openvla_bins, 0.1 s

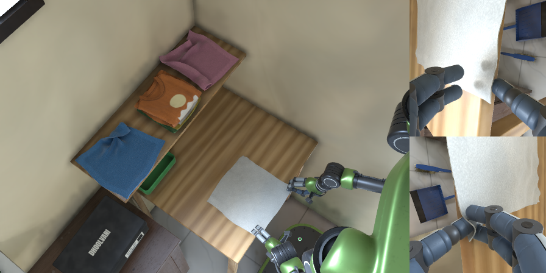R 357 211 1750, -73 9 68, -55 -66 -51, 0, tips 0 -11 142, 12 -3 144, -12 -2 144. L 219 388 1671, -43 -29 85, 56 66 51, 28, tips 0 22 145, 12 -23 147, -12 -23 146. Base. Camera 2493, -4 -44 -90

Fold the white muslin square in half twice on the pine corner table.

128 128 128 128 128 128 0 128 128 128 128 128 128 128 128 128 127 128 128 128 128 128 54 128 128 128 128 128 128 128 128 128 128 128 128
